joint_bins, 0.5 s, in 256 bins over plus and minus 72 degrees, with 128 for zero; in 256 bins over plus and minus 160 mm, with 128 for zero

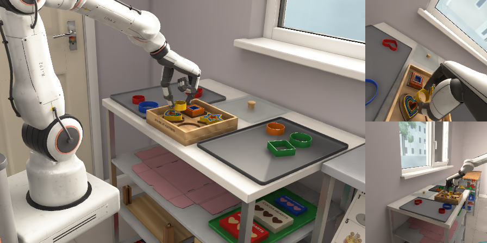R joints -2 -14 128 -41 41 39, 536 -32 939, 2 0 -100, 89 -46 2, 22, tips 21 35 176, 21 95 178, 9 62 94, -14 59 84, -31 58 76. Torso joints 384. Base. Camera -435 -804 1391, 72 57 -39, 63 -78 3

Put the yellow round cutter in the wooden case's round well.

144 119 138 128 127 128 13 128 129 128 128 127 128 128 129 127 128 129 126 127 129 126 128 128 128 128
